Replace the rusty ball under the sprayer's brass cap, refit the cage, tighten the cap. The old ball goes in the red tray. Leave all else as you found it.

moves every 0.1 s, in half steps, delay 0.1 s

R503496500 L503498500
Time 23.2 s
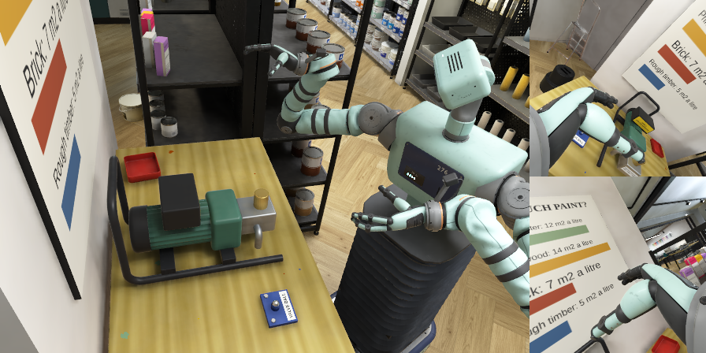C539 R503608505427509432434465567081t513490603i518589604m503590605e535679548 L567641405431512571567474570081t513510603i518411604m503411605e662666348

L503498503
L503498506504502498500
L503498511511508497500e500502500
L505498518520512496500e503500500
L508498527528516493500e503500500
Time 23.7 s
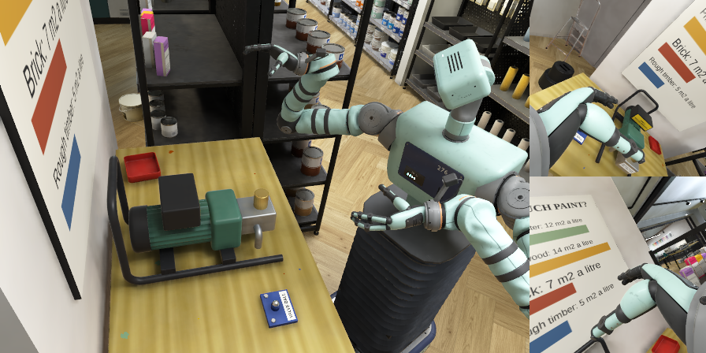C539 R503608505427509432434465567081t513490603i518589604m503590605e535678548 L567641406432510572568472568081t513510603i518411604m503411605e662666348

L511496532536520490500e503500500
L512492535545522487500e503500500
L513486536554524485500e503500500
L514476532564524483500e507500498
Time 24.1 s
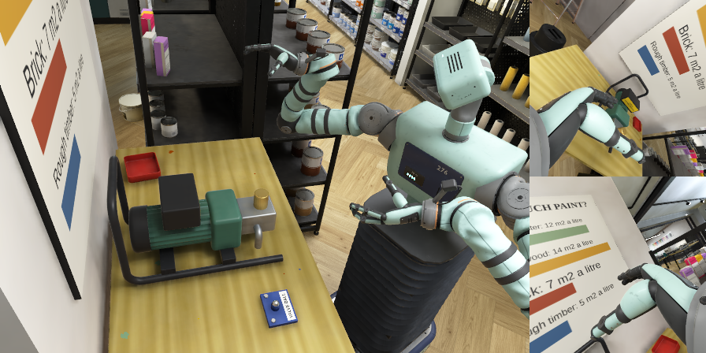C539 R503608505427509432434465567081t513490603i518589604m503590605e535678548 L569640413444493582573450546081t513510603i518411604m503411605e663666348

R504498501 L515466525573524480500e506500500
L513456515581522476500e504500498
L507450501591520474500e504500498
L499444483598516473500e503502500
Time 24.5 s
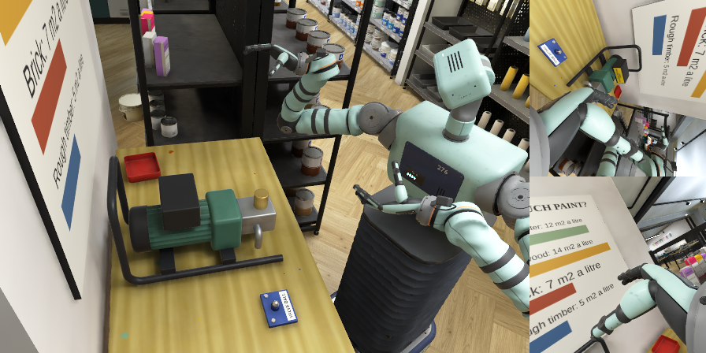C539 R504608505427509432434465567081t513490603i518589604m503590605e535679548 L572632419454455576567426497081t513510603i518411604m503410605e664665348

L490442461605512471500e504502501
L480450439610508468500e504504501
L469462415614502463500
L462482396617496463500
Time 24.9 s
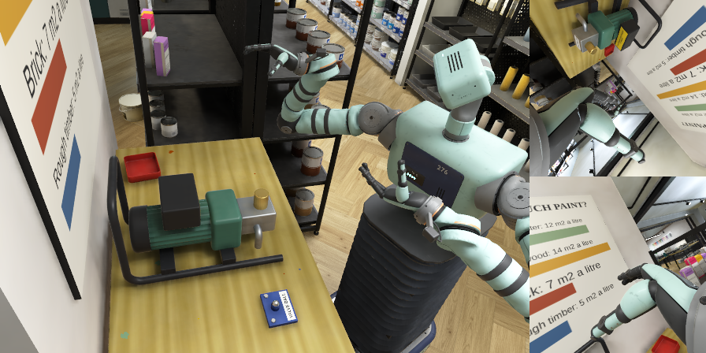C539 R504608505427509432434465567081t513490603i518589604m503590605e535679548 L569619409445422529549441435081t513510603i518411604m503410605e665665348

L458506383619490462500e501506501
L457536375616484459500
L461564376613478459500
L473586384608472458500
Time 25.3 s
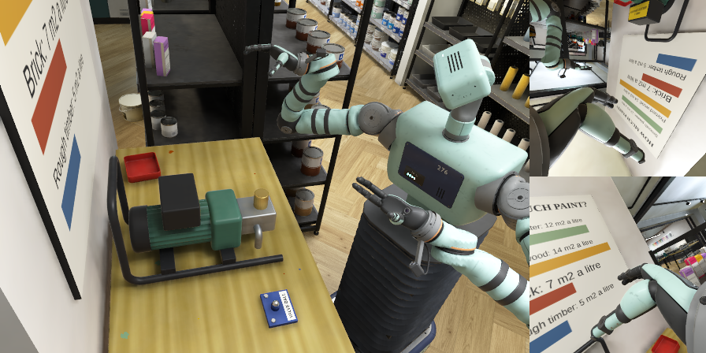C539 R503608505427509432434465567081t513490603i518589604m503590605e535679548 L559622381425447461545502411081t513510603i518411604m503410605e667665348

L487606396601468457500
L500618411594466456500e504494498
L514622429586464456500e504490498
L526620445576464458500e500494500
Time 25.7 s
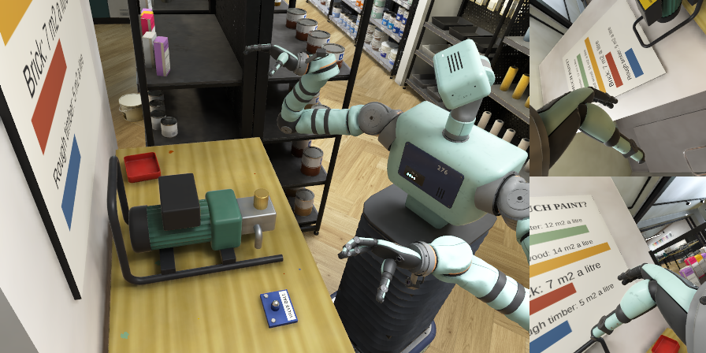C539 R504608505427509432434465567081t513490603i518589604m503590605e535679548 L555647356432517428571543444081t513510603i518411604m503410605e668665348

L536612463569464460500e500498500
L543602477560466460500
L546588488551470462500
L547574496541474467500
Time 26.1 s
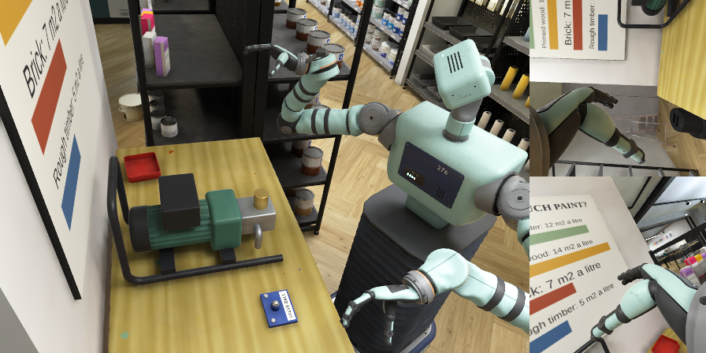C539 R504608505427509432434465567081t513490603i518589604m503590605e535679548 L562672347461566436591539484081t513510603i518411604m503410605e669665348

L543558501534478471500
L537542504527484476500
L530530506520488481500
L520520505512492487500
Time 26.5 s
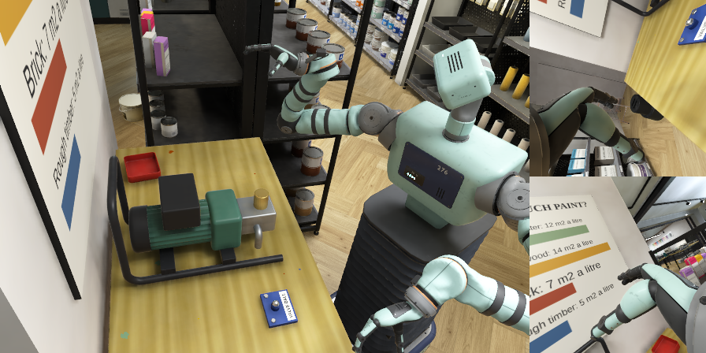C539 R504608505427509432434465567081t513490603i518589604m503590605e535679548 L573689347492589456598515512081t513510603i518411604m503410605e670664348

L510510504507494493500
hold
hold
L503496500
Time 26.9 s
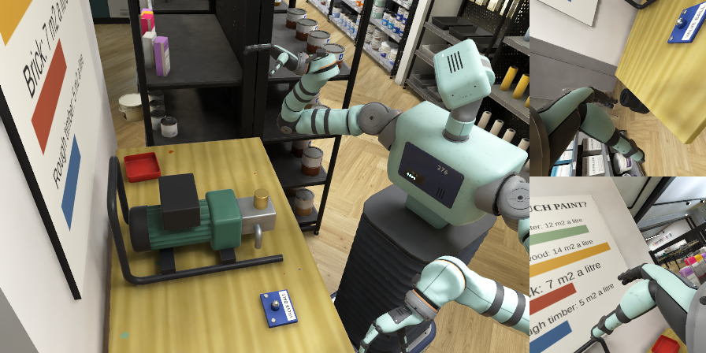C539 R504608505427509432434465567081t513490603i518589604m503590605e535679548 L576693348500592462598508518081t513510603i518411604m503410605e670663348

hold
hold
hold
Li501500500m501500500
Li502500500
Lm502500500
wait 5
R501498493501498499500
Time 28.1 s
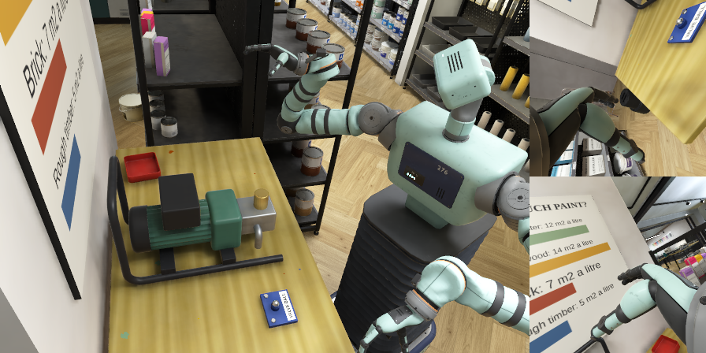C539 R504608505427509432434465567081t513490603i518589604m503590605e535679548 L576693348500592462598508518081t513510603i520411604m506410605e670663347

R499504472503492497500
R499510445504484493500e487500472
R500518416508476488500e481496456
R505524388512470487500e478492444
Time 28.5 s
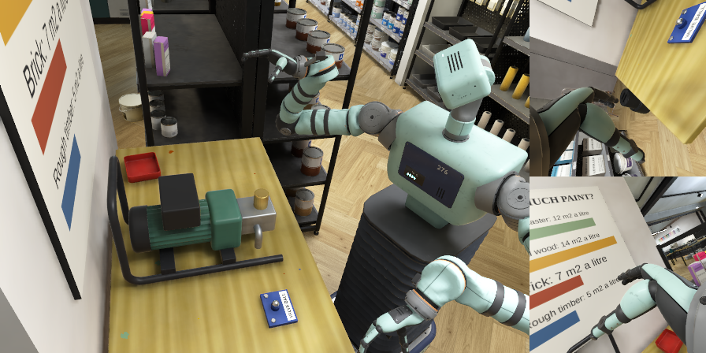C539 R503610496434514427427467560081t513490603i518589604m503590605e534678546 L576693348500592462598508518081t513510603i520411604m506410605e670663347

R515528365516464485500e476486435
R534532344522458485500e474478425
R556538332529454486500e476470416
R578544325535452488500e479464408 Le499510501
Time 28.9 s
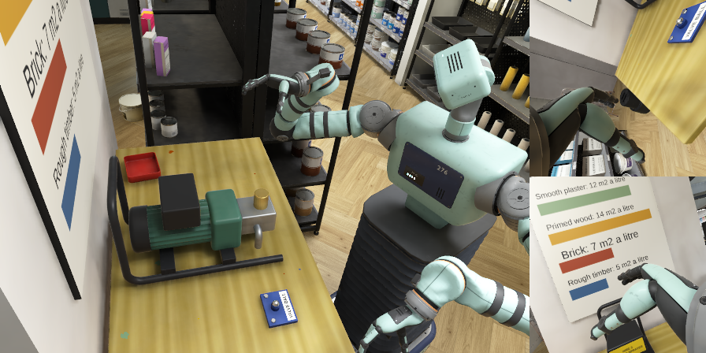C539 R508618464458532415411469532081t513490603i518589604m503590605e529675532 L576693348500592462598508518081t513510603i520411604m506410605e670663347

R599552325541450491500e484454404
R615562337545452495500e490446404
R626570358550458499500e498440404
R626578382553462505500e507436406
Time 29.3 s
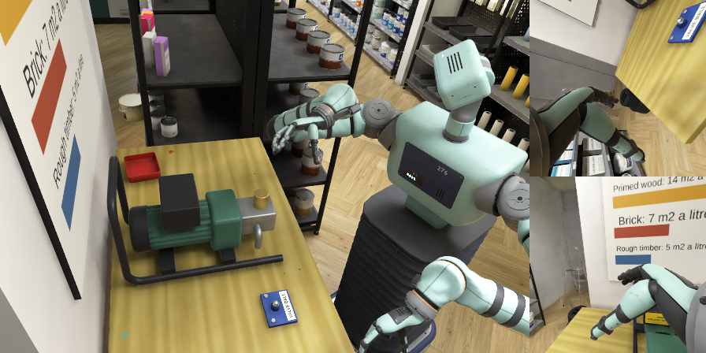C539 R531633427489561421405470490081t513490603i518589604m503590605e525664511 L576693348500592462598508518081t513510603i520411604m506410605e670664348

R619582408554468512500e514432416
R604588433552476517500e520432424
R583584456549482520500e525434434
R558578475546488520500e526440445
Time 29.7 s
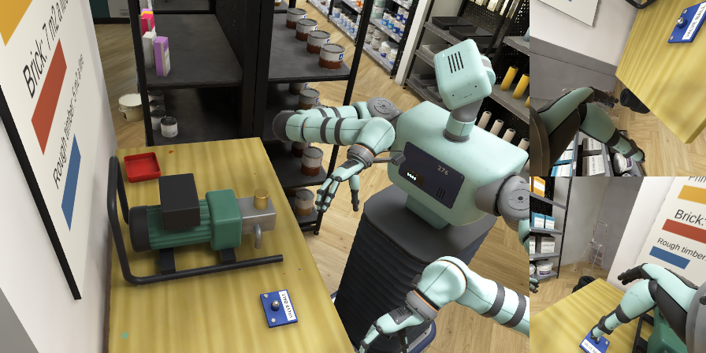C539 R556653409494586450413471460081t513490603i518589604m503590605e528648492 L576693348500592462598508518081t513510603i520411604m506410605e670664348

R538568488542494522500e526446453
R520554499534498522500e525454463
R509540505525500517500e520466475
R505528507518500513500e516474482
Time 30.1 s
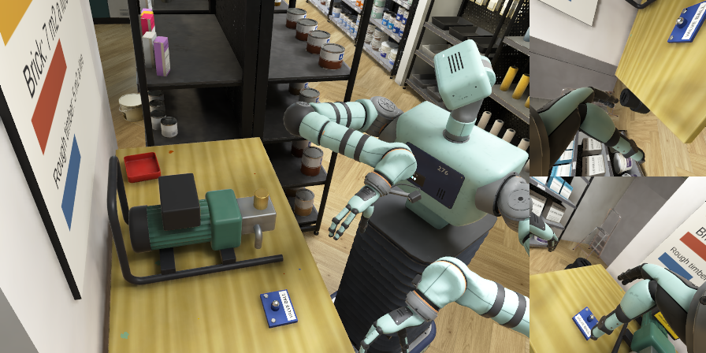C539 R562666406482595474419470449081t513490603i518589604m503590605e534635481 L576693348500592462598508518081t513510603i520411604m506410605e670664348

R500514506510500509500
R499504504504500504500
hold
hold
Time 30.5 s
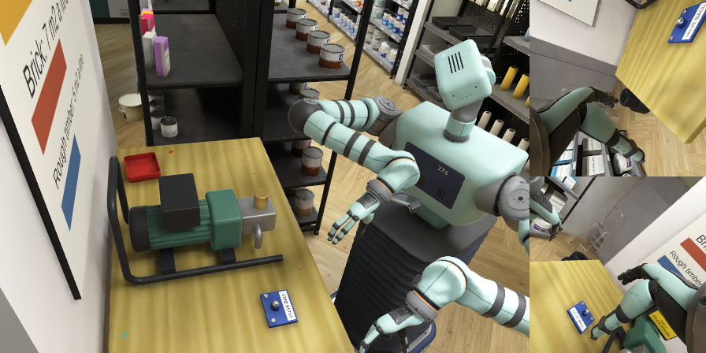C539 R562671407474595482421469446081t513490603i518589604m503590605e537631478 L576693348499592462598508518081t513510603i520411604m506410605e670664348

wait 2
R502496504
R502494507
R502494507
hold
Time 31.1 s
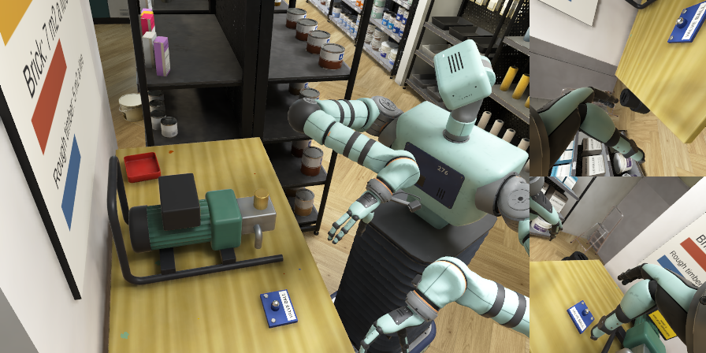C539 R562671408475595482421469446081t513490603i518589604m503590605e536631479 L576693348499592462598508518081t513510603i520411604m506410605e670664348

hold
hold
hold
Ri501500500
Ri502500500m501500500
Rm502500500
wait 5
B500494499
B501484497
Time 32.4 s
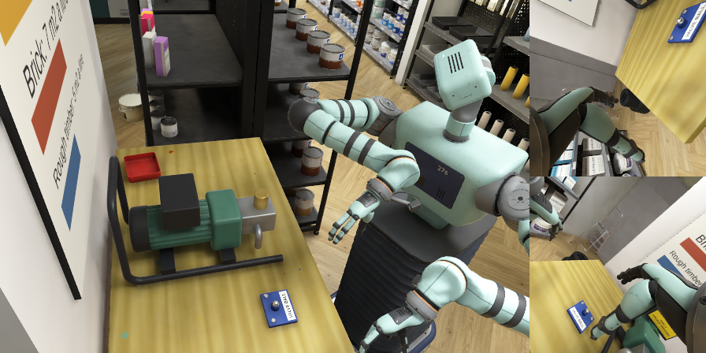C539 R562671408475595482421469446081t513490603i520589604m505590605e537631479 L576693348499592462598508518081t513510603i520411604m506410605e670664348

R498496509500500500500 B501471495
B501460493
B502451491
R498498509 B502444490
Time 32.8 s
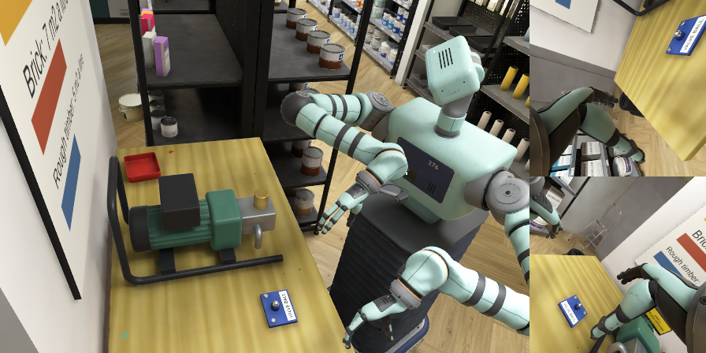C539 R554671418474595483421469447081t513490603i520589604m505590605e529631490 L567693357499593462598508516081t513510603i520411604m506410605e660664357

B502439489
B502438489
B502439489
B502442490
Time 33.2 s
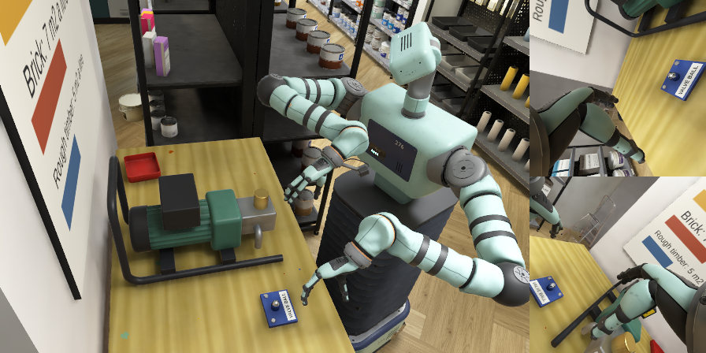C539 R535671442474595484419469450081t513490603i520589604m505590605e513631514 L546693381498592462599508513081t513510603i520411604m506410605e640664377

B502448491
B501457492
B501467493
B501478496
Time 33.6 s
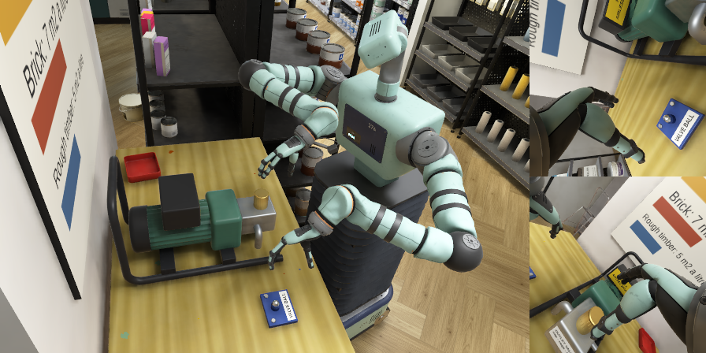C539 R519671464474595484418469452081t513490603i520589604m505590605e500631536 L529693403497592462599508510081t513510603i520411604m506410605e623664395

hold
hold
hold
hold
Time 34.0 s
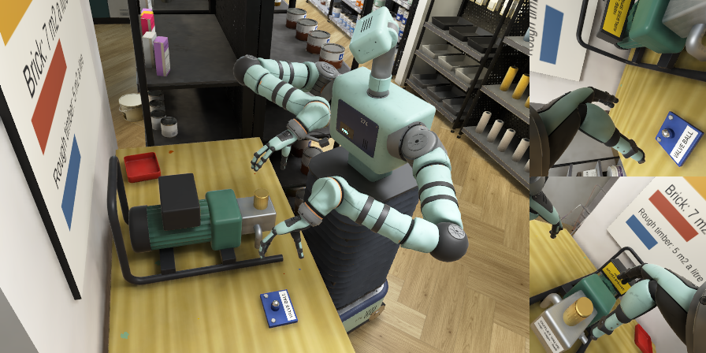C539 R516671470473595484417469453081t513490603i520589604m505590605e497631541 L525693409497592462599508510081t513510603i520411604m506410605e619664400

hold
hold
R499500504500502497500t500501500m500499500
R500506497501506496500t500502501i500498501m500497500
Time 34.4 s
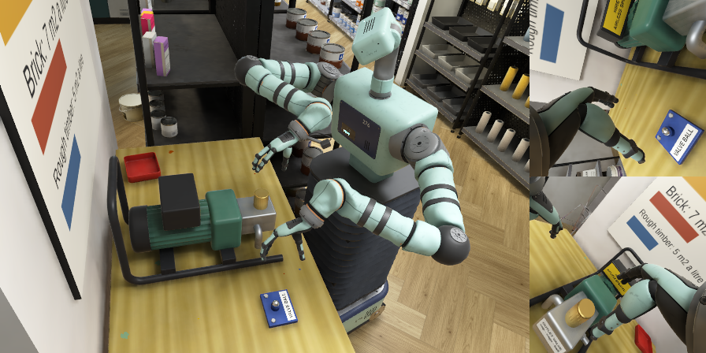C539 R516671469473595485417469453081t513490603i520589604m505590605e497631541 L525693408496592462599508510081t513510603i520411604m506410605e619664400

R498514496502514491500t500507502i500495502m500495500
R497520494504518487500t500504501i500495501m500498500
R493524493503522484500t500505501i500499500
R490528493505526483500t500511502i500497501m500496501
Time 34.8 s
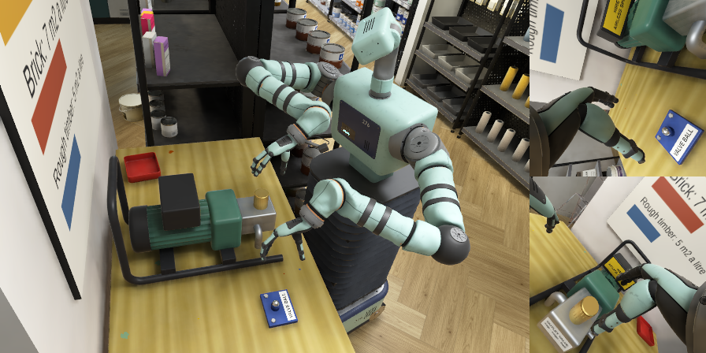C539 R516673468477597488413474459080t513494604i520586605m505586605e498631539 L526693407496592462599508510081t513510603i520411604m506410605e619664400

R490530493506526481500t500502500i500497500m500495500
R490530493506526481500t500501499
R491530492503524481500m500496500
R493532493503520484500t500501499i500498499m500495500e502528486
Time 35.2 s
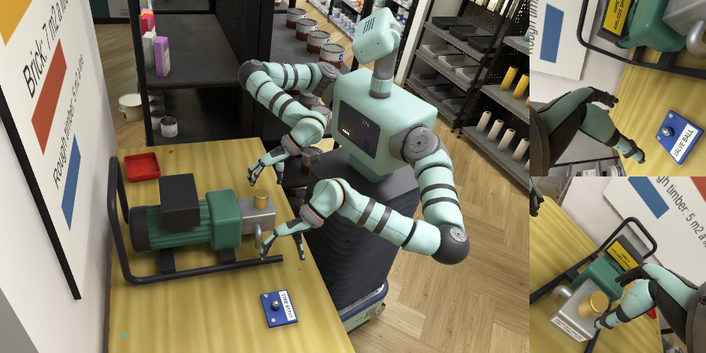C539 R514682465491600497403490478069t513500605i520581606m505582605e500632535 L525693408496592462599508510081t513510603i520411604m506410605e619664400

R494534497502516489500t500504500i500497500m500495500e501532487
R496534499501510493500t500505500i500496500m500495500
R499532501i500496500
R500526503500502500500i500496500m500497500
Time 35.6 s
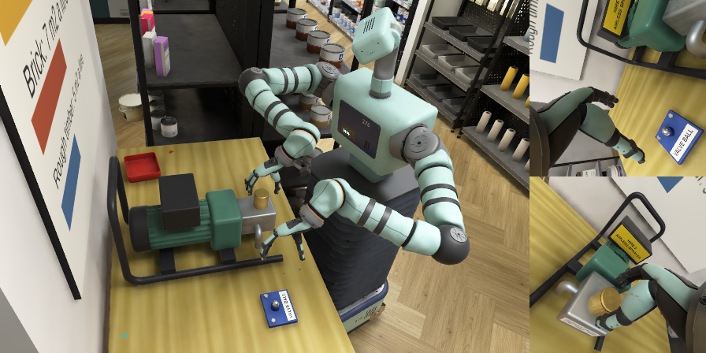C539 R513689464500600500400500490063t513502605i520578606m505577605e501637532 L526693407496592462599508510081t513510603i520411604m506410605e619664400

R502518504t500503500i500499500
R502510504t500512500i500496500m500494499
R501504501t500502500i501500500m500499500
Rt500497500i501499500m500501500
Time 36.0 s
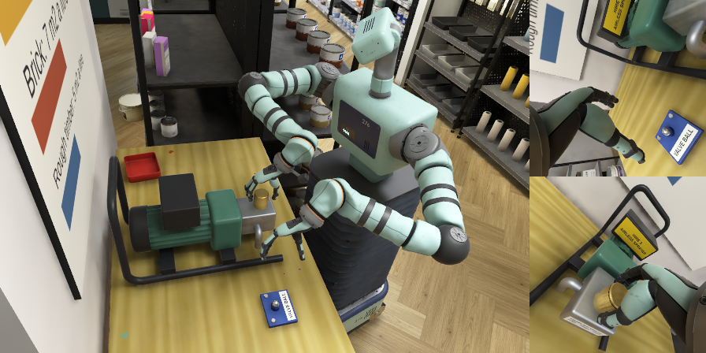C539 R512695464500600500400500492053t513508605i519574606m505572605e501640531 L526693407496592462599508510081t513510603i520411604m506410605e619664400

hold
Rt500503500i500498500m500497500
Rt500504500i500496500m500495500
Ri500496500m500495500
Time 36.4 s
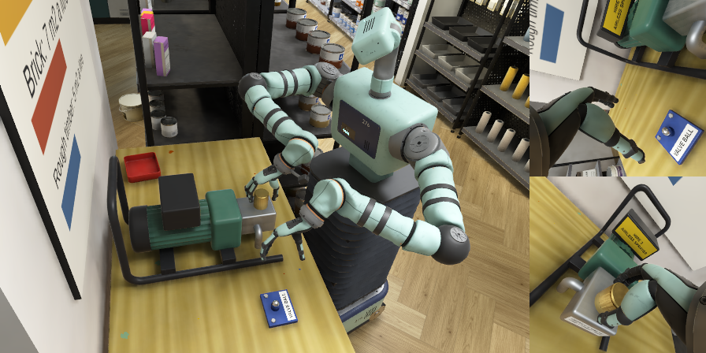C539 R512695464500600500400500491053t513507605i520573606m505572605e501640531 L526693407496592462599508510081t513510603i520411604m506410605e619664400

Rt500504500i500496500m501500500
Ri500495500m500501500
Rt500504500i500495500
Rt500504500i500495500
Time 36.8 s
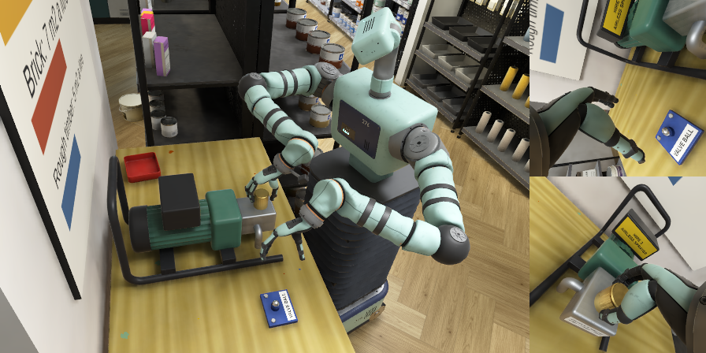C539 R512695464500600500400500491045t513512605i520568606m506570605e501640531 L525693407496592462599508510081t513510603i520411604m506410605e619664400

Rt500504500i499500500
R502498504t499504500
Rt499504500
Rt500500499i500499500
Rt501512497i500492499m500493499
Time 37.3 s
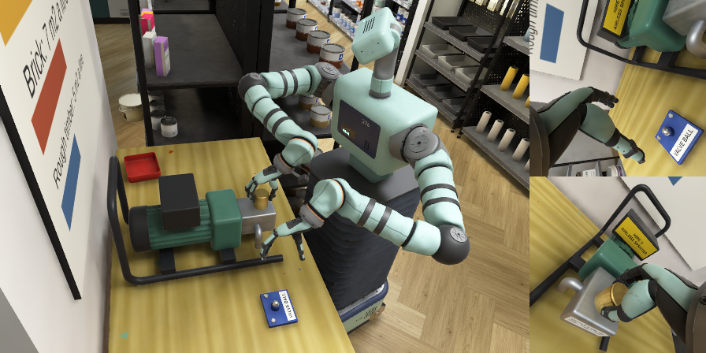C539 R512695464500600500400500491040t513516605i520567606m505570605e501640531 L526693407496592462599508510081t513510603i520411604m506410605e619664400

Rt502525492i499485497m500486497
Rt503533488i498481496m500482496
hold
Rt503533487i498481496m499483495
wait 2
R502496504500488500500
R502496504500474500500
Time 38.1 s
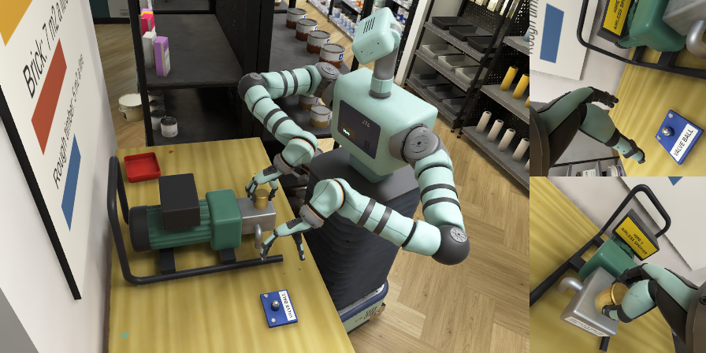C539 R512695464500600500400500491035t513519604i521565605m505568605e501640531 L526693407496592462599508510081t513510603i520411604m506410605e619664400

R500496506500458500500e476548532
R502496504499440499500
R500496503499420499500
R501496501500404500500t495532487
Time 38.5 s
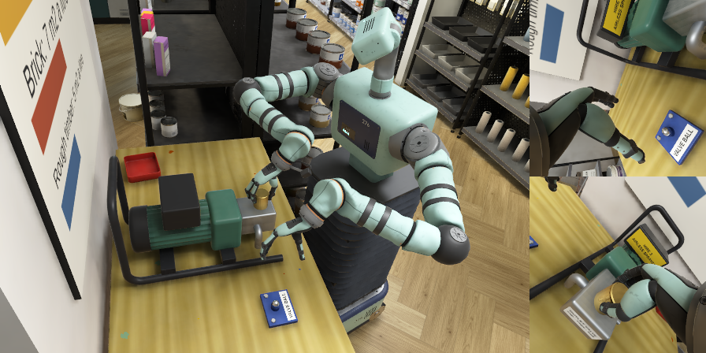C539 R512695464501600500408501461034t520520604i520565605m503566605e496649538 L525693408496592462599508510081t513510603i520411604m506410605e619664400

R503496500499398501500
R503496500497396500500t491532487m503487496
R500496500499396499500
R497496500500398500500
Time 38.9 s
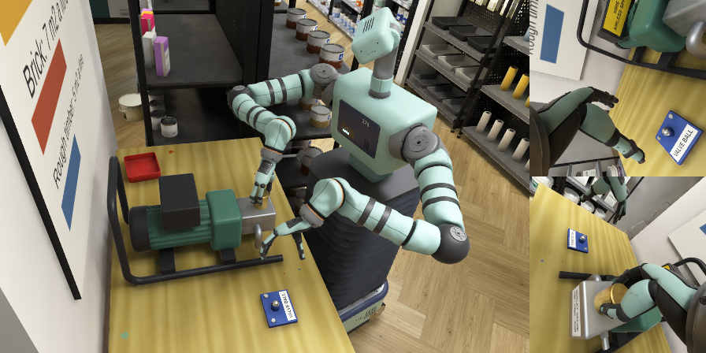C539 R513695465500600501459501409035t516518604i520564605m504566605e491663553 L526693408496592462599508510081t513510603i520411604m506410605e619664400

R496496499500398500500i498485496
R497496497499398499500e509526484
R497496494499398499500
R498496493499398499500
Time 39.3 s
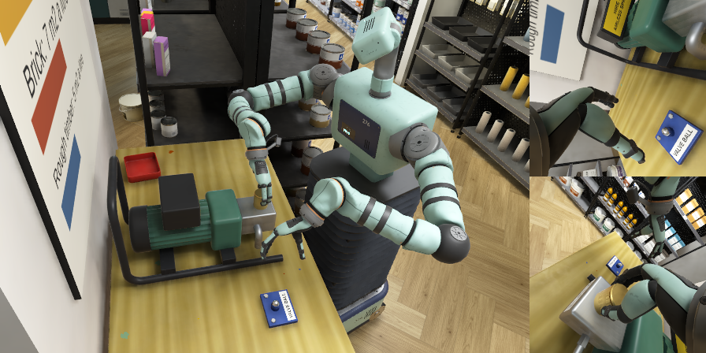C539 R512695465500600501535501406035t513517604i521563605m505566605e492669555 L526693408496592462599508510081t513510603i520411604m506410605e619664400

R500496494499398499500
R501496493501400499500
R502496491501416499500
R504496493500438500500t498527491i498488497m500490497
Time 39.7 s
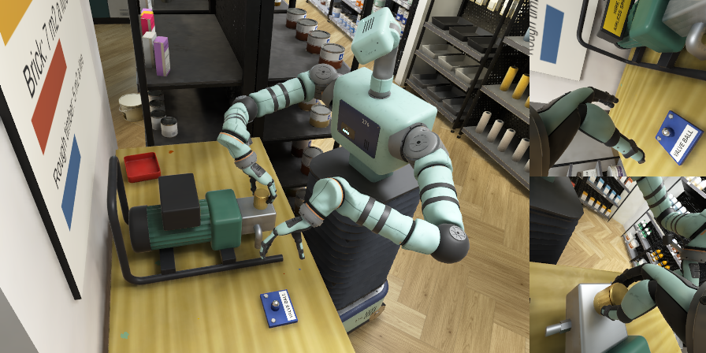C539 R511695465500600501590500457035t514517604i521564605m506566605e496667542 L525693408496592462599508510081t513510603i520411604m506410605e618664400

R507496493500466500500t498510498i499496499m500496499
R507496493500488500500t499499500i499500500m500501500
Rt498499500i500501500
R507498495500504500500t497499500i500502500m500502500
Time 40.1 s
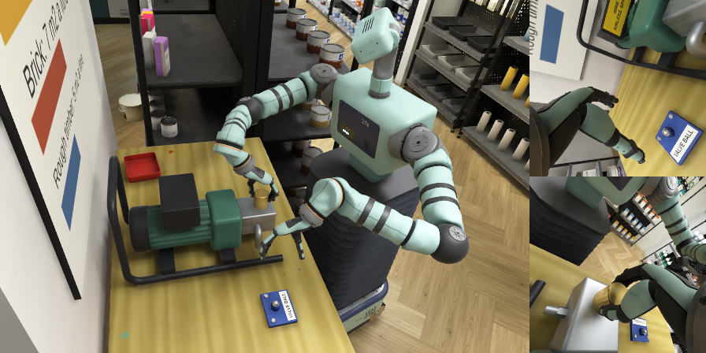C539 R511695465500600500599500485038t517515605i522565605m506566605e499664535 L525693408496592462599508510081t513510603i520411604m506410605e619664400

R507498498500522500500t497499500i500502500m500503500
R506496500501542499500t497496499i500505500m500506500
R503498503501566499500t496495499i499505500
R502498504500584500500t496496499i499503500m499502500
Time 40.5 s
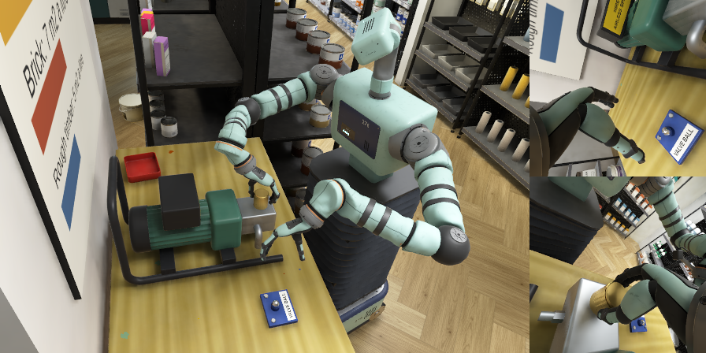C539 R512695464500600500595500469047t515510605i521568605m506570605e497666539 L526693407496592462599508510081t513510603i520411604m506410605e619664400

R502496504500592500500t498498500m499499500e480522563
R502496504499594499500t500501500m499498500
R502496504499594499500
R500498503500594500500e489486530
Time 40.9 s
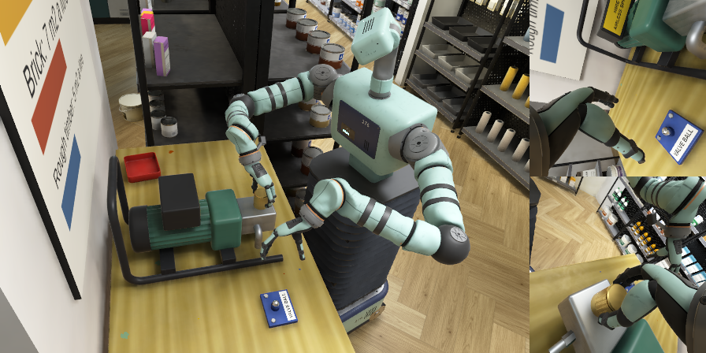C539 R512695464500600501554501416052t512506604i521571605m505571605e492669552 L526693408496592462599508510081t513510603i520411604m506410605e619664400

R501498501500594500500
R501496501500594500500
R501496501499594501500e502472474
R501496501497596500500
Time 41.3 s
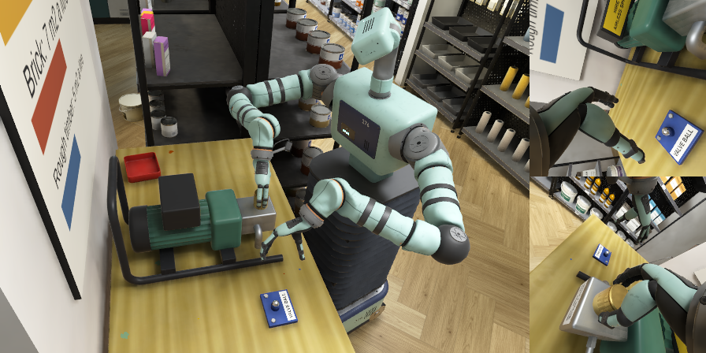C539 R512695464500600501485501401051t512508604i521571605m505571605e490664556 L525693408496592462599508510081t513510603i520411604m506410605e619664400

R501496501499596499500
R501496501500596500500
R501496501501594501500
R501496501501592501500t500504500i499497500m500498500
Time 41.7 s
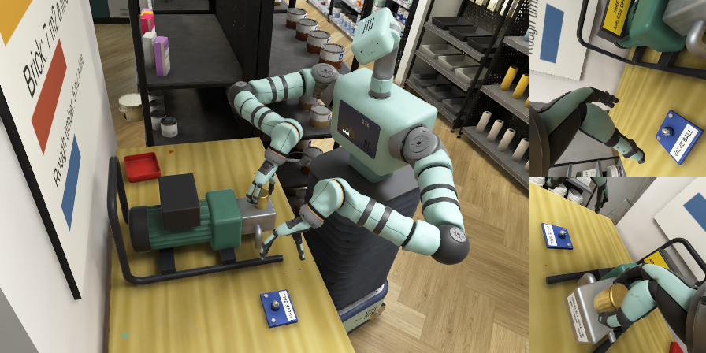C539 R512695464501600500429500429051t512508604i521571605m505571605e493655545 L525693408496592462599508510081t513510603i520411604m506410605e619664400

R500496503500576500500t500506500i499494500m500495500
R500494503500554500500
R500496503500530500500t500505500i500495500m500495500
Ri501500500m500501500
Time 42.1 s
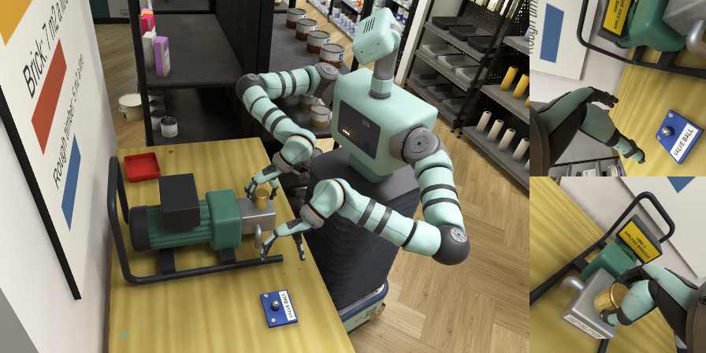C539 R512695464500600499401500487043t513512604i520566605m505568605e500641533 L526693407496592462599508510081t513510603i520411604m506410605e619664400

Rt500504500i500501500
Rt500505500i499497500m500496500
R502496504500496500500t501517497i499489499m500489498
R502496504500480500500t502527492i498483497m500484496
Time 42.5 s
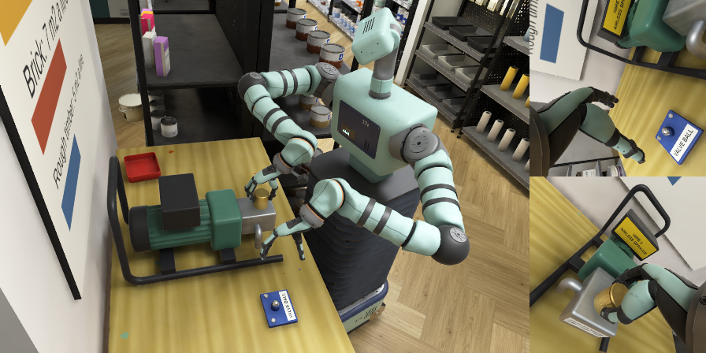C539 R512695464500600499400500491040t513515604i520566605m505568605e500640532 L526693408496592462599508510081t513510603i520411604m506410605e619664400

R502498504500458500500t502524493i498486497m500487496
R502498504500434500500i498485497m500486497
R502496504501416499500t501522494i499487497m500487497e466584564
R500498503500406500500t500521494m500488497
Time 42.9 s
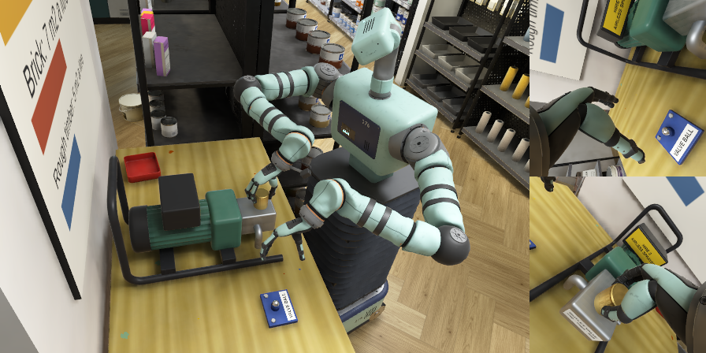C539 R512695464500600500408500462036t514517604i520563605m505566605e496647538 L526693407496592462599508510081t513510603i520411604m506410605e619664400

R500498503499404501500t500521495
R501498501500406500500i498489498m500489497
R500498500499406499500m500490497
R499498501499404499500
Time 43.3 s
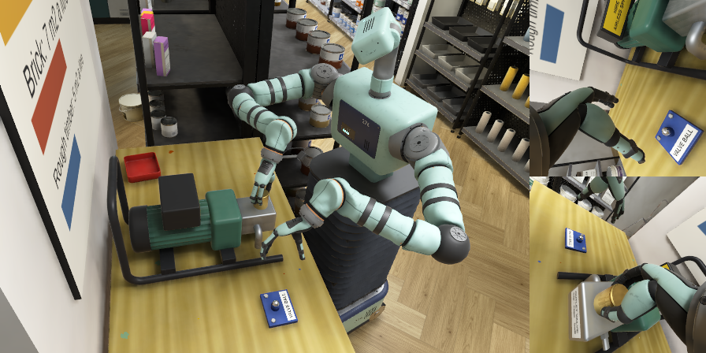C539 R512695464500600501455501410036t513515604i520562605m505565605e491662552 L526693408496592462599508510081t513510603i520411604m506410605e619664400

R499498501499404499500t501522494i499491498m500492498
R499498499499406499500e507526493
R500498497499406499500
R500498497500406500500t498522495
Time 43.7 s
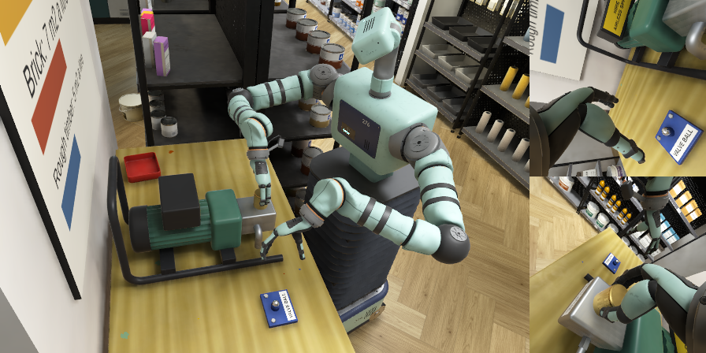C539 R512695465500600501526501403036t515514604i520562605m505564605e491668556 L526693408496592462599508510081t513510603i520411604m506410605e619664400

R501496496500404500500
R503496497501404499500
R503496497500408497500
R503496494499424499500t495522495i499492499
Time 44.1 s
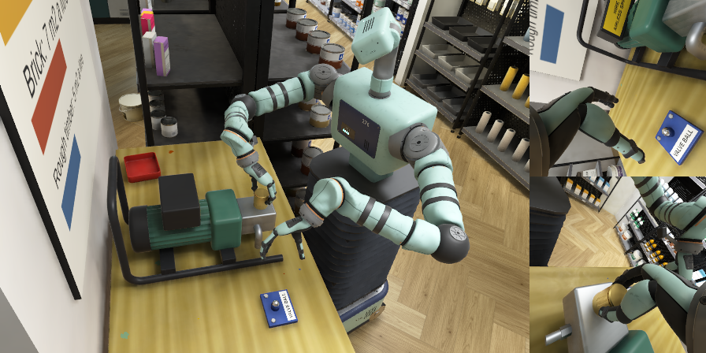C539 R512695465500600501578501438036t516514604i520562605m505563605e494667545 L525693408496592462599508510081t513510603i520411604m506410605e619664400

R504496496500446500500t496517497i499494499m500495499
R504496496501470501500t498506500i499497500m500498500
Rt499499500i499500500m500501500
Rt499499500i500501500
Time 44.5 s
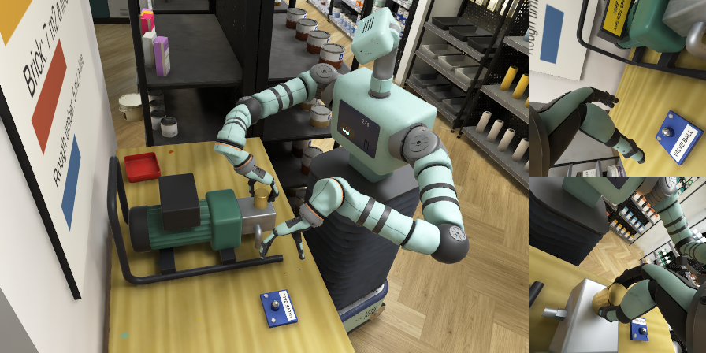C539 R512695465500600500599500484037t517513605i521563605m505564605e499663535 L525693408496592462599508510081t513510603i520411604m506410605e619664400

R504498498500504500500t498499500i500501500m500502500
R504498498500522500500t497498500i500502500m500503500
R503498500500542500500t496496500i500506500m500506500
R502498504500566500500t494497500m500504500
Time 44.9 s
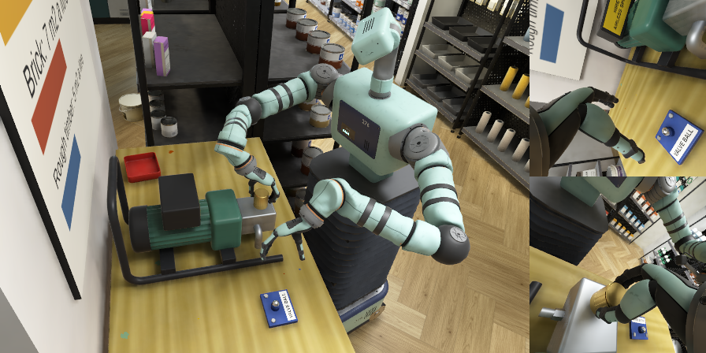C539 R512695464500600500597500478043t519510605i521564606m505566605e498664537 L526693407496592462599508510081t513510603i520411604m506410605e619664400

R502496504500584500500t494498499e479528562
R502496504499592499500t497500499
R502496504499594499500t500501500i499501500
R500498503499594499500
